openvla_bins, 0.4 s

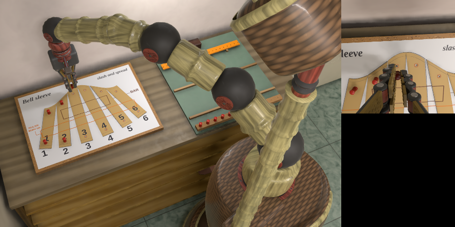R -373 -111 1539, -2 57 82, 91 -32 24, 8. Base. Camera 1291, 3 -57 -82

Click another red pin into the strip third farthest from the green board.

125 129 131 128 128 128 0 128 128 128
